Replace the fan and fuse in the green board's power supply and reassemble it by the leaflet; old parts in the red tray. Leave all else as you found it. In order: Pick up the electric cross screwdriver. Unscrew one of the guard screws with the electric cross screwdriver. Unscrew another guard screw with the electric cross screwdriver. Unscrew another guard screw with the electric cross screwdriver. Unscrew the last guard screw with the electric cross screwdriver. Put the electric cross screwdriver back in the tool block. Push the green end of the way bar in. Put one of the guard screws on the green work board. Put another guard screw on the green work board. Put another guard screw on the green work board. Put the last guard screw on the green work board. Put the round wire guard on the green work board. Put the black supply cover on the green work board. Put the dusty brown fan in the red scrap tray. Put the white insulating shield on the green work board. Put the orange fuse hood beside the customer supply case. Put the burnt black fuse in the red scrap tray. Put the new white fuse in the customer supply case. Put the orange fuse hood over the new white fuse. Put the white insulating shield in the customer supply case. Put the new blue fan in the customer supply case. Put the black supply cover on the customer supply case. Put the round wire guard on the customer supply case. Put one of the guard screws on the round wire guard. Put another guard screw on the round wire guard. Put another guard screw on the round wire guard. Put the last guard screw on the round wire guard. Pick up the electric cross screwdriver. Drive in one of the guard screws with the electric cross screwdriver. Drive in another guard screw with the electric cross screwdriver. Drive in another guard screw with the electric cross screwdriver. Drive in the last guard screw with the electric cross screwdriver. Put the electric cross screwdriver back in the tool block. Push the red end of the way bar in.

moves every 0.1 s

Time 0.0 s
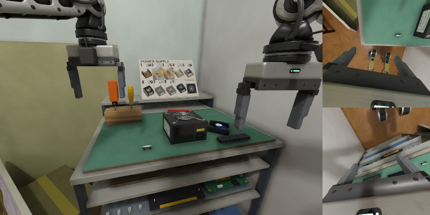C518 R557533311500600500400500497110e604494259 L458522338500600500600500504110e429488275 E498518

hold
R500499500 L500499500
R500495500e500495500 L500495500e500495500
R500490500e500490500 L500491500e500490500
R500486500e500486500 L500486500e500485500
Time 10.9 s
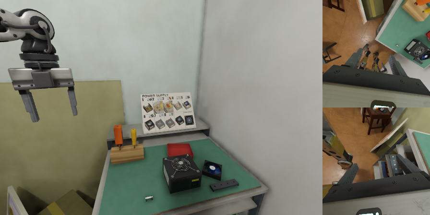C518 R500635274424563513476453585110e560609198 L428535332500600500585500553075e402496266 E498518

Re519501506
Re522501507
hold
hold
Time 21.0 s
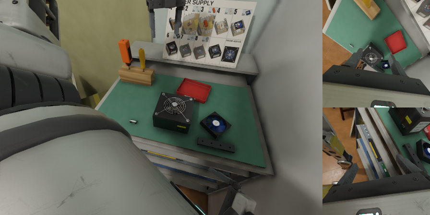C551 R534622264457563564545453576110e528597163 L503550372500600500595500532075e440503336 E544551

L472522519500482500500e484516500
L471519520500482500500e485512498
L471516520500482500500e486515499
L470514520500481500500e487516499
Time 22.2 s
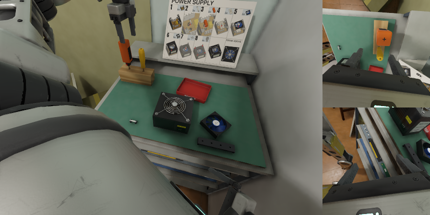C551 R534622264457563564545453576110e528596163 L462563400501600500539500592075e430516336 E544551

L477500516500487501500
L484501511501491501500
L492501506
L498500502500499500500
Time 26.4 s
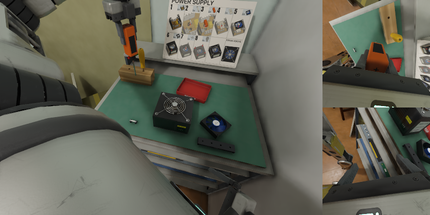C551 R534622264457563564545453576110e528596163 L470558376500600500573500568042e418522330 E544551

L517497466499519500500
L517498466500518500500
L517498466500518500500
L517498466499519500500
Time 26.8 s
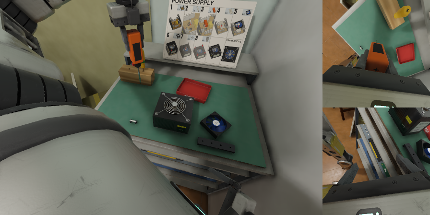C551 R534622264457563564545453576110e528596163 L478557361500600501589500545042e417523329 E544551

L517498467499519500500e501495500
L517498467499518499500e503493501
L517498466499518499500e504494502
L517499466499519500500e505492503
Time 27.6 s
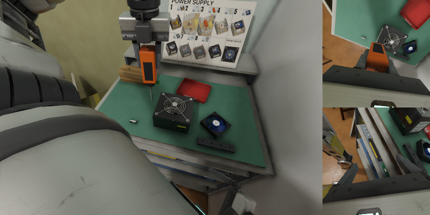C551 R534622264457563564545453576110e528596163 L493556332500600500599500489042e422516331 E544551

L512501476500513500500
L509502484500509500500
L504501492499504500500
L501500498
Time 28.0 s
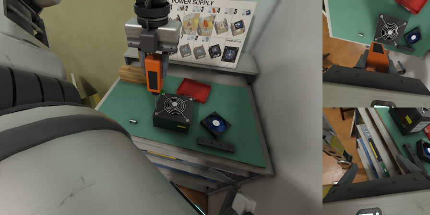C551 R534622264457563564545453576110e528596163 L496557324500600500597500475042e426513333 E544551

hold
L500499500
hold
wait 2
L500503500
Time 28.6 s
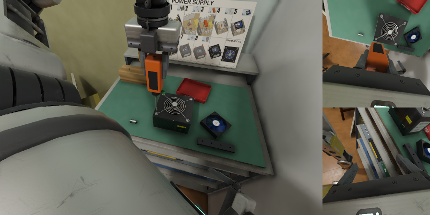C551 R534622264457563564545453576110e528596163 L496557324500600499597500476042e426513333 E544551

L500510500
L499513500
L499512500
L500511499
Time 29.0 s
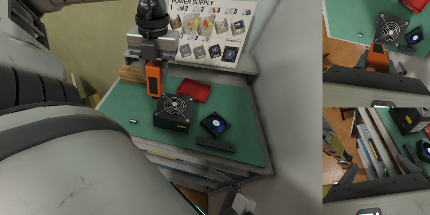C551 R534622264457563564545453576110e528596163 L496562324500600499597500476042e425515333 E544551

L500510500
hold
L500509501
L500507501
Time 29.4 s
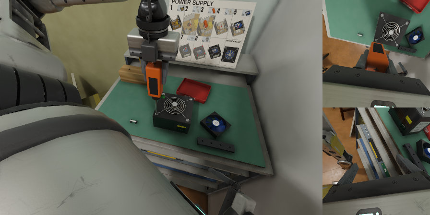C551 R534622264457563564545453576110e528597164 L496562324500600499597500475042e425515334 E544551

hold
L499506501
hold
hold
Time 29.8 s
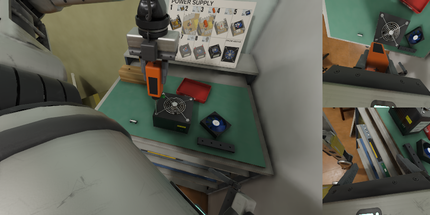C551 R534622264457563564545453576110e528597164 L496562324500600499597500475042e425515334 E544551

hold
L500506501
hold
hold
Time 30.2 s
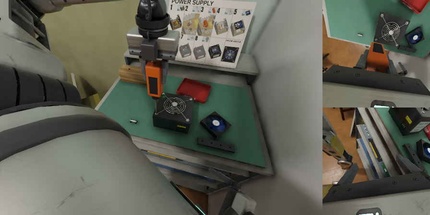C551 R534622264457563564545453576110e528597164 L496562324500600499597500475042e425515334 E544551

hold
L500506500
hold
hold
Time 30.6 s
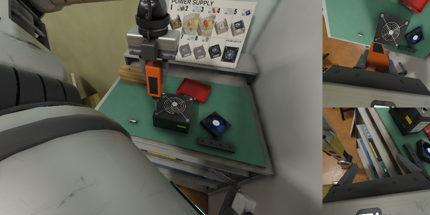C551 R534622264457563564545453576110e528597164 L496562324500600500597500476042e425515334 E544551

hold
hold
hold
L500507501
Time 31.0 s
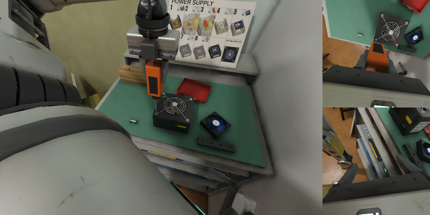C551 R534622264457563564545453576110e528597164 L496561324500600500597500476042e425515334 E544551

L500507501
hold
hold
L500506500
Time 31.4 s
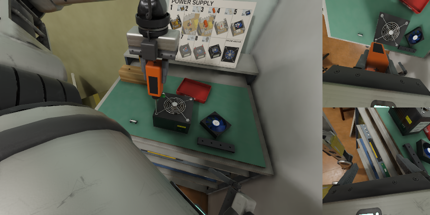C551 R534622264457563564545453576110e528597164 L496561324500600499597500476042e425515334 E544551

hold
hold
L499507501
hold
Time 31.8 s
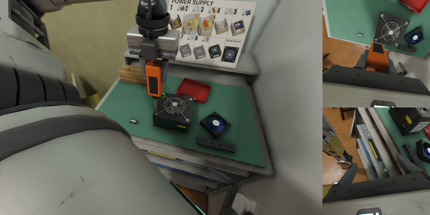C551 R534622264457563564545453576110e528597164 L496561324500600500597500475042e425515334 E544551

hold
hold
hold
hold
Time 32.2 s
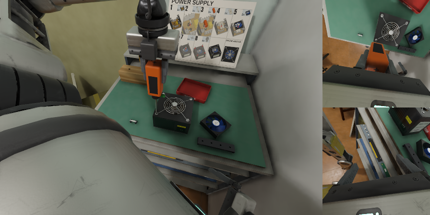C551 R534622264457563564545453576110e528597164 L496561324500600499597500475042e425515334 E544551

L500507500
hold
hold
hold
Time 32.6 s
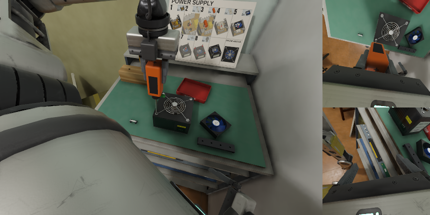C551 R534622264457563564545453576110e528597164 L496561324500600500597500476042e425515334 E544551

L500496501
L500486502
L502478508
L505479517
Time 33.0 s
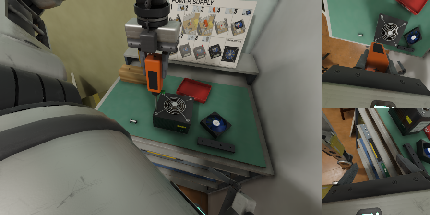C551 R534622264457563564545453576110e528596163 L496558325500600499597500476042e426514333 E544551

L508489532
L511498543501501500500
L511504545
L510507541e511495504
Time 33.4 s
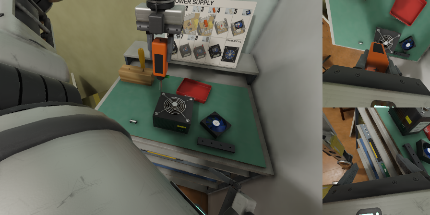C551 R534622264457563564545453576110e528596163 L501555342500600499597500475042e430513335 E544551

L508509531
L506508521
L502505510
hold
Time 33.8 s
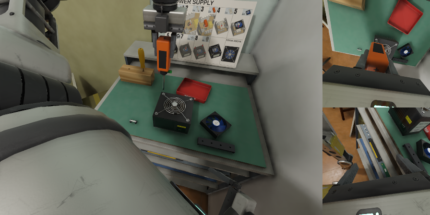C551 R534622264457563564545453576110e528596163 L503558352500600500597500475042e433512336 E544551

L500499500
hold
hold
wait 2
L500502498
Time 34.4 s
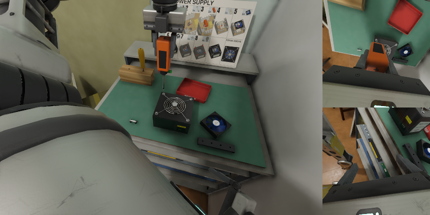C551 R534622264457563564545453576110e528596163 L503558352500600500597500475042e433512336 E544551

L501508497
L501512497
L501511499
L500509499
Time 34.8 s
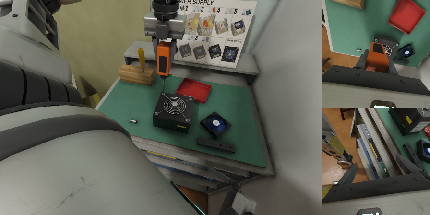C551 R534622264457563564545453576110e528597163 L504562351500600500597500475042e433513337 E544551

L500510500500500499500
hold
L500509501
hold
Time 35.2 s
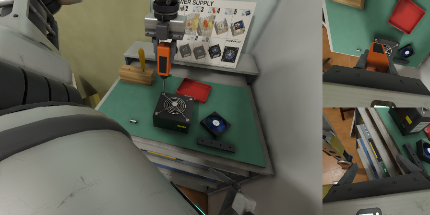C551 R534622264457563564545453576110e528597164 L504562351500600500597501475042e433513337 E544551

L500508501
hold
hold
hold
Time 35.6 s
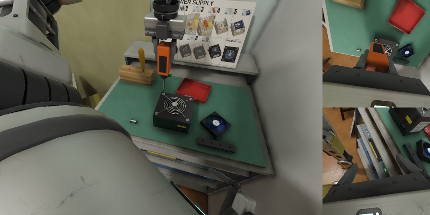C551 R534622264457563564545453576110e528597164 L504562351500600500597500475042e433513337 E544551

L500508500
hold
L501508501
hold
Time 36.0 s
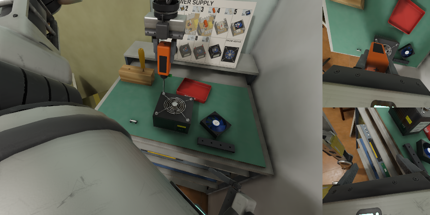C551 R534622264457563564545453576110e528597164 L504562351499600500597501475042e434513337 E544551

hold
hold
hold
L500508501
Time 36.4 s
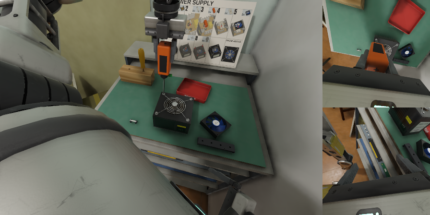C551 R534622264457563564545453576110e528597164 L504561351499600500597501475042e434513337 E544551

hold
hold
hold
hold
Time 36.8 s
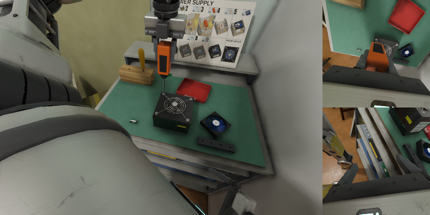C551 R534622264457563564545453576110e528597164 L504561352499600500597501475042e434513337 E544551

L500508500
hold
hold
L500508501
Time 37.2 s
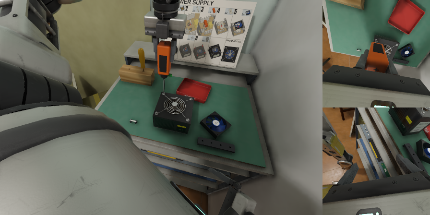C551 R534622264457563564545453576110e528597164 L504561351500600501597501475042e433513337 E544551

hold
hold
hold
hold
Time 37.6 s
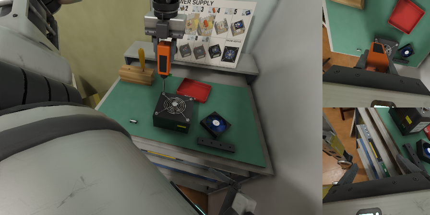C551 R534622264457563564545453576110e528597164 L504561351500600500597500475042e433513337 E544551

hold
hold
hold
L500509501
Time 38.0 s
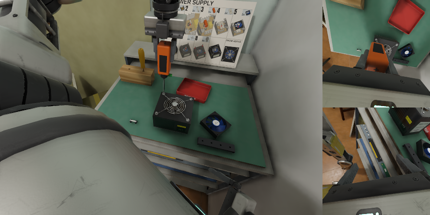C551 R534622264457563564545453576110e528597164 L504561351500600500597500475042e433513337 E544551

hold
hold
hold
hold
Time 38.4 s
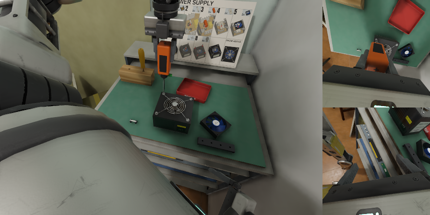C551 R534622264457563564545453576110e528597164 L504561352500600500597500475042e433513337 E544551

L500498500
L502487500
L510479498
L520479495
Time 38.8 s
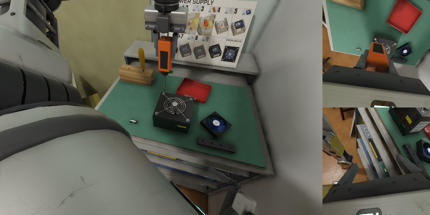C551 R534622264457563564545453576110e528596163 L505556351501600500597499475042e435511337 E544551

L534488492
L545498490
L548505489500500499500e542486505
L544507490
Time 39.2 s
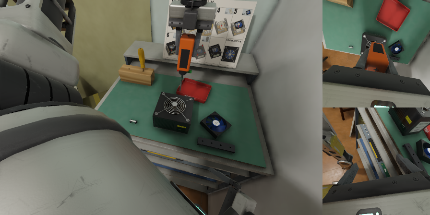C551 R534622264457563564545453576110e528596163 L523555347500600500597500475042e451505340 E544551

L533508492
L522508495
L510505498
hold
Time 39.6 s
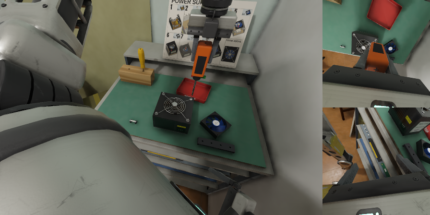C551 R534622264457563564545453576110e528596163 L534558344501600500597499475042e461504340 E544551

hold
L500499500
hold
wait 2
L499502499
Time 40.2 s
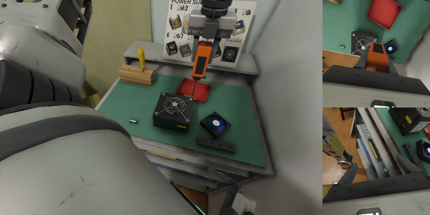C551 R534622264457563564545453576110e528596163 L534559344501600500597499475042e461504340 E544551

L498507497
L498510497
L499510498
L500509499
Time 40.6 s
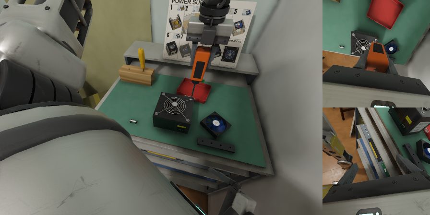C551 R534622264457563564545453576110e528596163 L533562343501600500597499475042e460506341 E544551

L501511500
L501512500
L500511501
hold
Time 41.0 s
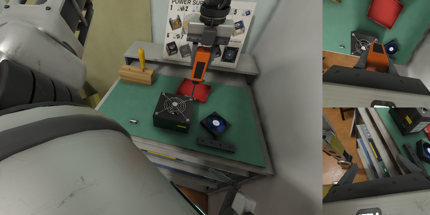C551 R535622264457563564545453576110e528597164 L533562344501600501597500475042e461506341 E544551

L500510501
hold
L500509501
hold
